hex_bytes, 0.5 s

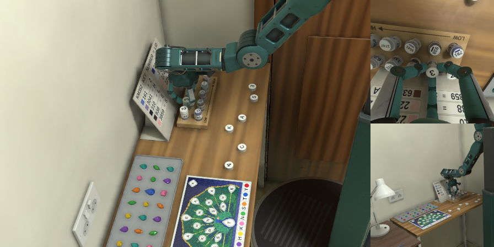R -106 1194 1204, 0 100 0, -57 0 -82, 24, tips 0 -21 152, 17 10 152, -18 10 152. Base. Camera 1258, -7 74 67, 100 9 0

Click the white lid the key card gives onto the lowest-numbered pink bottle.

812813747800800800BDA8007A480E85C8378067B2836805800800800
